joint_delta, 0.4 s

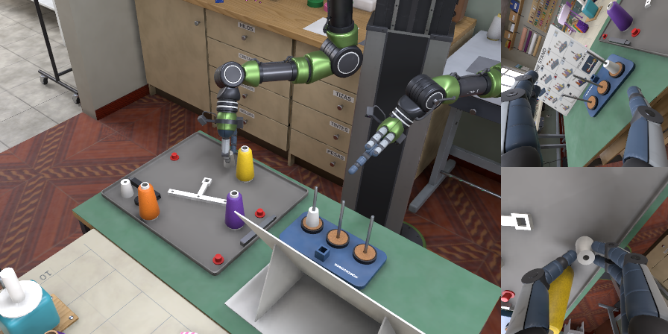R joints 51 -15 111 34 -80 113, 318 -426 870, -4 -1 -100, -97 -24 4, 22, tips 0 -20 146, 12 19 147, -12 19 147. L joints -47 -29 125 3 -56 37, 375 -33 999, 87 -41 -28, -42 -30 -86, 126, tips 0 75 145, 12 -74 147, -12 -74 147. Torso joints 732. Base. Camera 1405 45 1787, -73 -27 -63, -35 94 0

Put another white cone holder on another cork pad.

R499501505499496504480t500515494i500488496m500487496 Li500500500m500500500 B500500500
